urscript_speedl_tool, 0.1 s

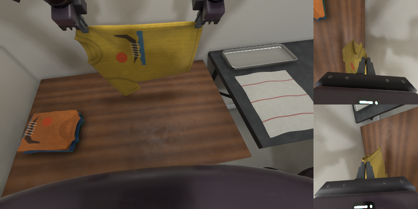R 141 259 482, -4 89 46, 7 46 -88, 4. L -236 257 452, -4 88 47, -8 -47 88, 4. Base. Camera 632, 0 85 53, 100 0 0

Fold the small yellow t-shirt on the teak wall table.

speedl(in_tool([0.011, -0.091, 0.056, 0.00, 0.00, 0.00]), a=5) # right
rq_move(241) # right
speedl(in_tool([-0.006, 0.088, 0.060, 0.00, 0.00, 0.00]), a=5) # left
rq_move(255) # left
set_base([0.000, 0.000, 0.00])
